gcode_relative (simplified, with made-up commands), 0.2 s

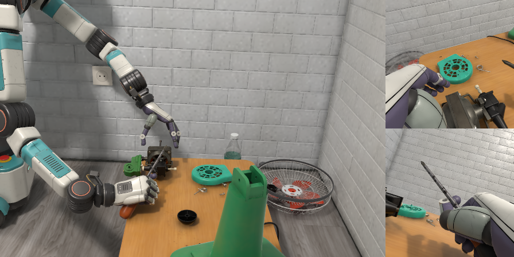R 562 -486 285, 72 29 -63, 69 -24 68, 0, tips 44 81 74, 19 32 74, 6 28 74, -9 26 68, -21 28 64. L 595 -294 356, -14 -45 -88, -98 16 8, 92, tips 13 6 122, 22 -100 120, 4 -103 123, -12 -102 119, -28 -96 102. Camera 435 -1469 951, 20 89 -41, 98 -20 4

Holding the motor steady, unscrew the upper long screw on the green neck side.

T2 G91 G1 X1.7 Y5.6 Z10.7 A0.0 B0.0 C0.0 S89.0
T2 M100 (index) -0.5 1.4 0.8
T2 M100 (middle) 0.0 1.2 0.0
T2 M100 (ring) 0.0 0.9 -0.1
